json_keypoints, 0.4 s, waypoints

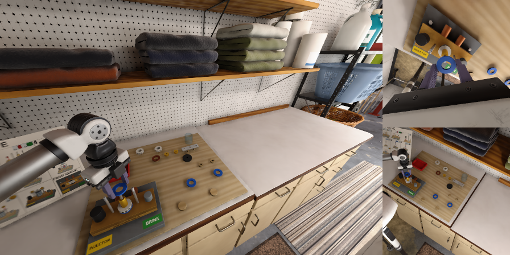R 583 83 177, -1 -1 -100, 71 -70 0, 45. Base. Camera 253 -35 556, 79 -33 -51, -39 -92 0
{"arm": {"points": [583.5, 83.9, 296.6, 559.6, 105.9, 176.6, 605.9, 60.5, 176.6]}, "base": [0.0, 0.0, 0.000]}

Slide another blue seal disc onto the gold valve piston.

{"arm": {"points": [583.5, 88.6, 257.1, 565.6, 105.8, 137.1, 601.3, 70.6, 137.2]}, "base": [-0.6, 0.0, 0.000]}
